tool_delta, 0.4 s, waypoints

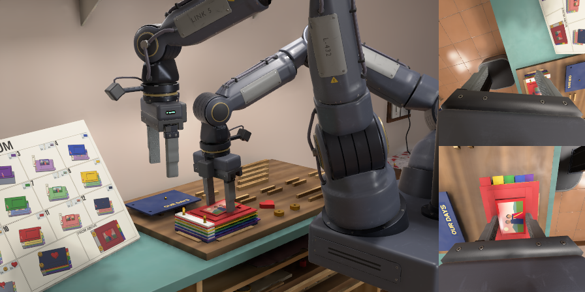R -5 446 1275, 6 100 6, 70 0 -71, 54. L -111 289 1058, 0 100 0, -40 0 92, 96. Base. Camera 519, 0 24 97, 100 2 0

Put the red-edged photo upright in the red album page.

R500500502500499500515 L499500500 B500500500
